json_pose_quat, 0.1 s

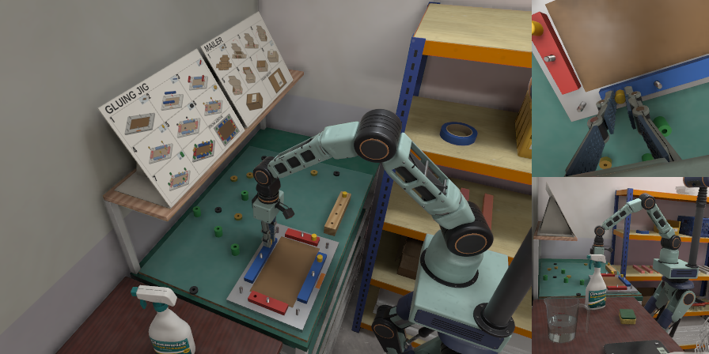R 560 38 67, 1 0 -100, 6 100 0, 16. Base. Camera 186 829 1010, 34 -71 -62, -91 -41 -3
{"arm": {"position": [0.560, 0.038, 0.067], "rotation": [0.005, 0.029, 1.000, 0.001], "gripper": 0.016}, "base": [0.000, 0.000, 0.000]}

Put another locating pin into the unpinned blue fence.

{"arm": {"position": [0.559, 0.038, 0.064], "gripper": 0.034}}
